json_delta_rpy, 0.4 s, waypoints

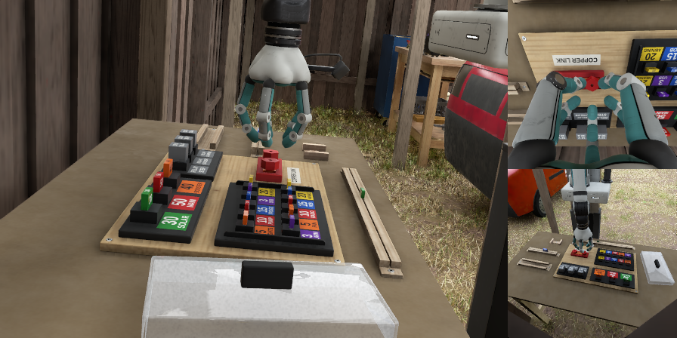R 463 110 947, 0 0 -100, 84 54 0, 42, tips 0 -29 146, 27 -9 147, 17 23 146, -17 23 147, -28 -8 147. Base. Camera 518 1090 1153, -3 -96 -26, -100 0 8

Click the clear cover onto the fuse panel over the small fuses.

{"arm": {"grip": 0.94, "thumb": {"thumb_x": 0.0, "thumb_y": -58.0, "thumb_z": 0.8}, "index": {"index_x": 77.2, "index_y": -24.7, "index_z": -11.1}, "middle": {"middle_x": 34.2, "middle_y": 46.6, "middle_z": 0.8}, "ring": {"ring_x": -34.1, "ring_y": 47.6, "ring_z": 0.8}, "little": {"little_x": -82.6, "little_y": -27.9, "little_z": -15.5}}}
